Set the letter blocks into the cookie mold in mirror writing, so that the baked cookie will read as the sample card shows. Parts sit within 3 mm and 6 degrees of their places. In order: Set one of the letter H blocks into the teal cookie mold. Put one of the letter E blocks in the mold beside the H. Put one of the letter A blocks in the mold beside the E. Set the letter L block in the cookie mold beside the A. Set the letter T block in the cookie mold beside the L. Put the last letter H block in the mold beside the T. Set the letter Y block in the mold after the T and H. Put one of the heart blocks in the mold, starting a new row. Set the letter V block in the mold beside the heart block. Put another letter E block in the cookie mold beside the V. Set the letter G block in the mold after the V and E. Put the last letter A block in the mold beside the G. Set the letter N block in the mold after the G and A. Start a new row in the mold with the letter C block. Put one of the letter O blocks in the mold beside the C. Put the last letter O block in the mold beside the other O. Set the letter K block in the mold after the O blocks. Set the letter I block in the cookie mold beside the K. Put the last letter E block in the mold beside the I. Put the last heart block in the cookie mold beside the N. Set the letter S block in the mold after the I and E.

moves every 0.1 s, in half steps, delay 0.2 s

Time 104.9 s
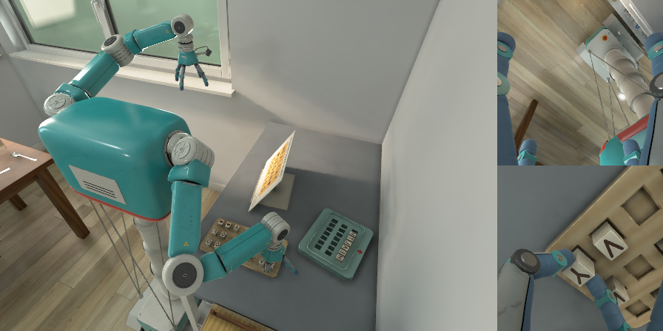C541 R520715369500600500539500592019t500484623i594500610m500516623r409500613e458658330 L439610517500600500592500462126t500573623i573500623m500427623r427500623e370581520

R540462516501538496500i500500499
R555476522500538498500i499500500
R567486528500538498500 L500498500
R570492531501538496500
R572496531501538496500e571516527
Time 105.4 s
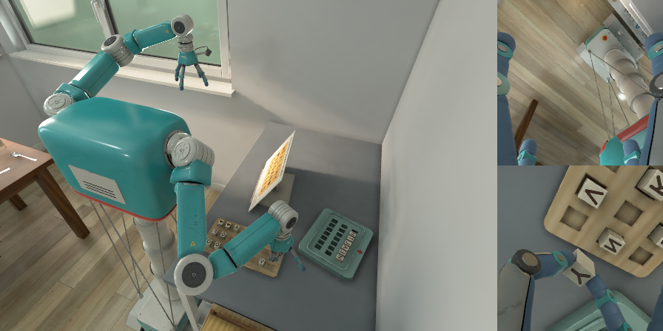C541 R528705372502600500564498577019t500484623i593500611m500517623r406500610e467660332 L439610517500600500592500462126t500573623i573500623m500427623r427500623e370581520

R573498529501538496500i501500500r501500501e574492517
R573498529499538496500e575482515
R573498529499538496500e569492524
R570498531501538496500e567492528
R570498531501538496500e564490530
